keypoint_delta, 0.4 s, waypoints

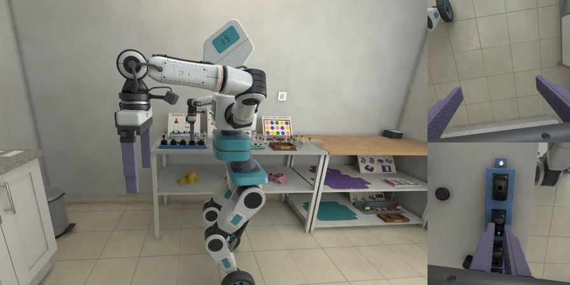R -149 385 1450, 0 100 0, 0 0 -100, 15. L -178 225 463, 0 100 0, 10 0 -100, 128. Base. Camera 469, 1 28 96, 100 -4 0

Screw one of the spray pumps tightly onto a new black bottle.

R500507501491500483509500517 L500500501499499499499499499 B500500500
